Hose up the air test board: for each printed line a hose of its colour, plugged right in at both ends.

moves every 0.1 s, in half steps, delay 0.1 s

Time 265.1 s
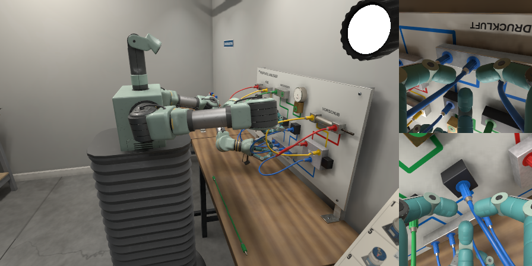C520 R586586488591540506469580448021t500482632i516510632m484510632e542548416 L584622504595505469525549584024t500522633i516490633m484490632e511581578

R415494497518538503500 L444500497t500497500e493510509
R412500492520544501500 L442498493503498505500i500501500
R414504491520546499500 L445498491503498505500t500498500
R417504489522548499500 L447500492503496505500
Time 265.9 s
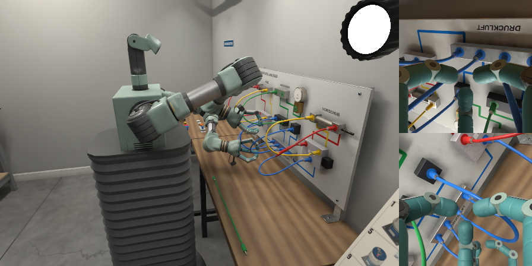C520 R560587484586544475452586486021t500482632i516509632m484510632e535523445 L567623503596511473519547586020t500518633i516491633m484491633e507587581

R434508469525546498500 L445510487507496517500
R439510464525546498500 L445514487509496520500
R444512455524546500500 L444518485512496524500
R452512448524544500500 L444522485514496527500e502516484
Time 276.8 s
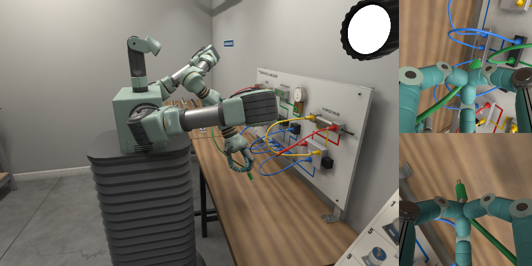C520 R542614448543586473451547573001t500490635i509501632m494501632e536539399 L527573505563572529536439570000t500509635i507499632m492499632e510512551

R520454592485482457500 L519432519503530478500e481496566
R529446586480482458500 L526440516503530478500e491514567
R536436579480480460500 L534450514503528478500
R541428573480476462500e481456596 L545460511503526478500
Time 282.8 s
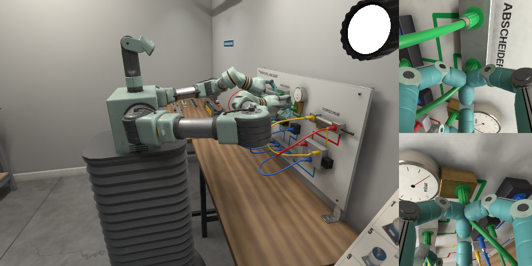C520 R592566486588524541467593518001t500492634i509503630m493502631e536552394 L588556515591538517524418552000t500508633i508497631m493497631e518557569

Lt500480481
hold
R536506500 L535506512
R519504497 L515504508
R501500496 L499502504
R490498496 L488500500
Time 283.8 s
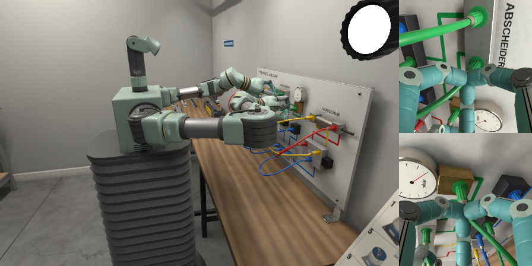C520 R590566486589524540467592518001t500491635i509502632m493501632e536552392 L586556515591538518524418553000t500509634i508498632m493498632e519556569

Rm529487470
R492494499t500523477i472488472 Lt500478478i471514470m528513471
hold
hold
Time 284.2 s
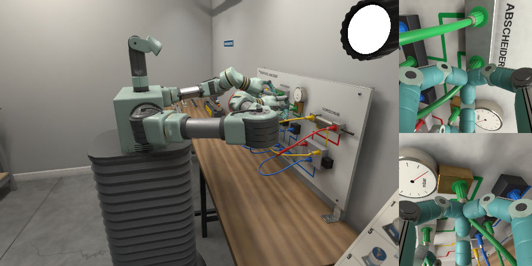C520 R590566486589524539467592518001t500490636i509501632m493500633e536551392 L585556515590538519524418553000t500509635i508499633m493499633e518555569

hold
R494494501t500518481i476490478m524490476 L494496501t500482482i476511476m523510477
R496494501t500506491i490498492m509498491 Lt500495491i491502491m509502491
R496492499t500494496i504506499m494507499 L496494501t500506497i505494499m495494499
R492488497t500491497i507508500m491509499 L491488503t500509498i508492500m492492500
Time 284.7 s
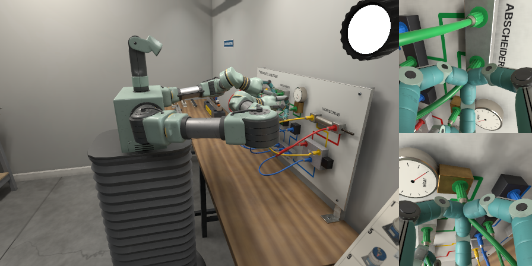C520 R590566485589524539467592518001t500491633i509501632m493501633e536551392 L585556515591538519524418553001t500509633i508499633m492499632e518555569

R486480496t500489501i508509501m490509500 L485480506t500511501i509491500m491491500
R477470490t500495501i506506501m493506501 L474470510t500505501i507493500m494495501
R470460485500502502500i502502501m498501501 L461466514500498500500i503497500m498498501
R453452478503514509500i500499500 L434472506497492506500i500500501
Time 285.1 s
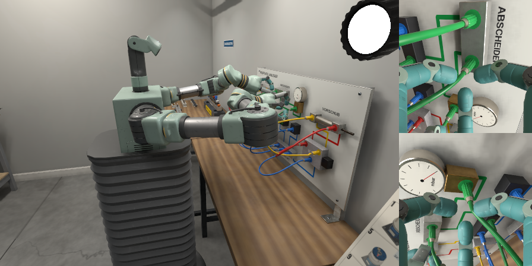C520 R588563484589524539467593518022t500481633i516510632m483510632e535550391 L583553516591538519524418553022t500519633i517490632m484490632e518553570

R436446470503526517500e493424517 L406484495494484511500i498502500m501501500e478382497
R423450462505536521500e491408529 L384496490491476517500
R420456453504542523500e485396530 L375502494491472519500i499501500
R424468445504544525500e478396527 L378506503489468520500
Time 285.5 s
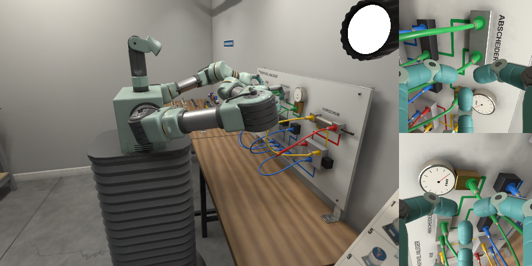C520 R579556478591531528462589525021t500481633i516509632m484509633e534539392 L569551515587544524524421557021t500518633i516491632m484491633e515537570

R433480439504544525500e468398521 L385510510487468520500
R446492433506546525500 L399512525487464520500
R457502428506546525500 L411512539485462520500
R467510424506546523500 L425510555485460518500
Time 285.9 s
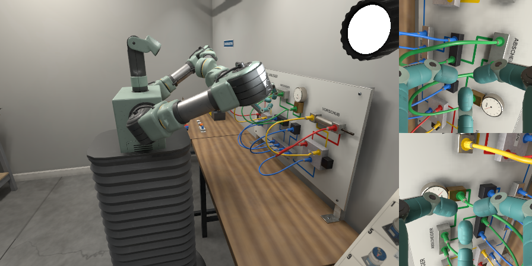C520 R568553467590543507458582538021t500482633i516509632m484509633e529523395 L550553517576554536520428566020t500518633i516491633m485491633e506513565

R476518419504546523500 L434508569483458518500
R483524414506546523500 L441508580483458518500
R488528409506544525500 L446506587483456518500
R489534401506544525500 L447508593487456518500e455484554
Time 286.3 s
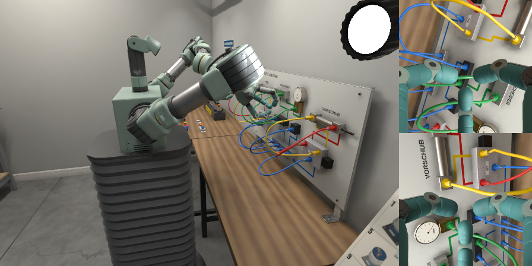C520 R565557453583555486459575551021t500482633i516509632m484509633e523513393 L539556527561565546510436577020t500518633i516491633m485491633e497502567

R486540395508542528500 L446508597489456519500e454490558
R475544387507540530500 L443514602495460519500e456498562
R462546383507536530500 L441518606499464520500e455504566
R448544382507534532500 L438526612502472523500e449506569
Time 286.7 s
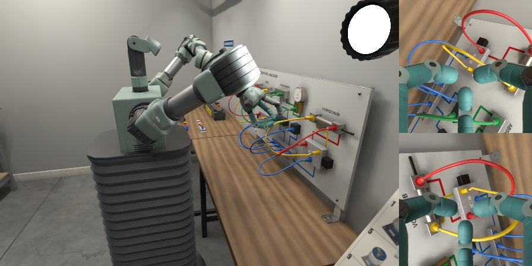C520 R563564436568567471461567563021t500482633i516509632m484509633e518513385 L530558543542573554497441581020t500518633i516491633m485491633e488499576

R437542387507532532500 L433532615504480523500e444508572
R434538394505532531500 L431536617504486523500e441520582
R436536405506532529500 L431538619503490521500
R447536415504536529500 L433538617497488520500
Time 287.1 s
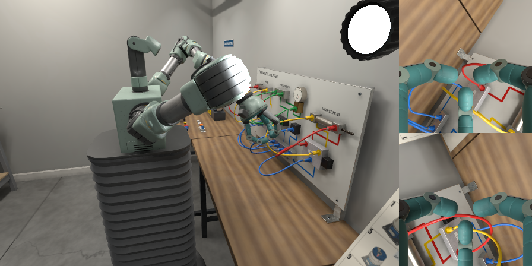C520 R553572416549579463462557573021t500482633i516509632m484509633e509517372 L519563562526576559495440580020t500518633i516491633m485491633e479500588

R459534427504540527500 L435536615493488519500
R474530435504544527500 L438534608489486519500
R484528445502544525500 L444534600487484516500
R494526450503544521500 L451536591485480516500
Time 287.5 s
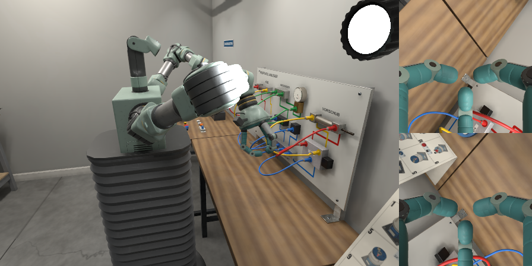C520 R547578404528586457471550581021t500482633i516509632m484509633e504520365 L508570580514581557496443582020t500518633i516491633m485491633e466509604

R499526457503540519500 L461542581483476516500e447574565
R501524466502530512500 L475552567484476514500
R502522474501518506500 L490558551486476514500
R501516484500508502500 L499554534490480511500
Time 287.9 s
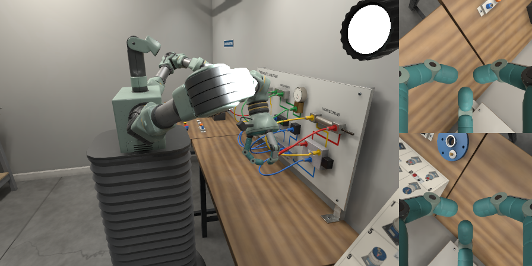C520 R546582397509588454484547587021t500482633i516509632m484509633e504521365 L502577592501587550490450586020t500518633i516491633m485491633e456520615

R500512490 L503542521494486509500
L501526508
hold
L498502500500498500500
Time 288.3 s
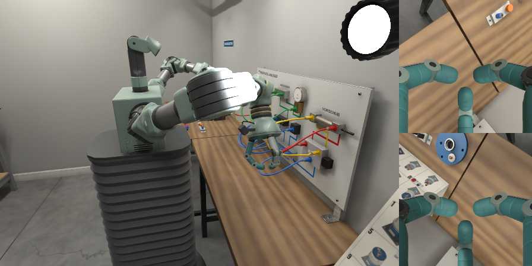C520 R547585396508588454485547587021t500482633i516509632m484509633e504523364 L502584596493588546486453587020t500518633i516491633m485491633e456526618

hold
hold
L498498500
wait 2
R498498498 L498498500
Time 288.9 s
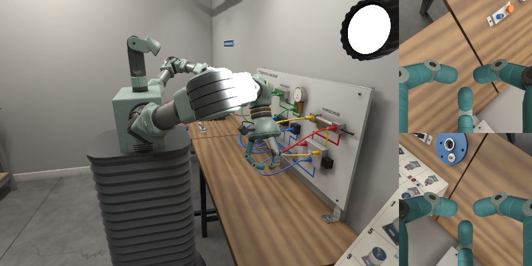C520 R547585396508588454485547587021t500482633i516509632m484509633e505523364 L502585596492588546485453587020t500518633i516491633m485491633e456526618

hold
hold
hold
hold
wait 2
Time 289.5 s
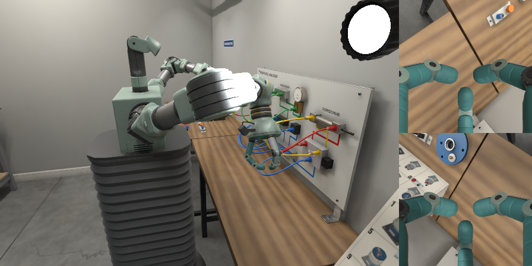C520 R547585395508588454485547587021t500482633i516509632m484509633e504523364 L502585596492588546485453587020t500518633i516491633m485491633e457527618

hold
hold
hold
hold
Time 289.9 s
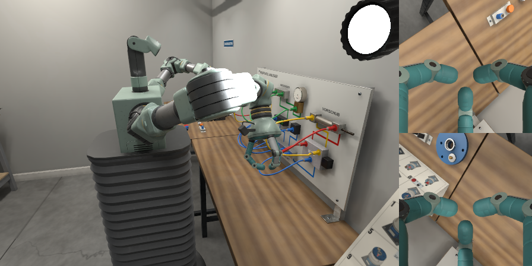C520 R547585395508588454485547587021t500482633i516509632m484509633e504523364 L502585596492588546485453587020t500518633i516491633m485491633e457527618

done
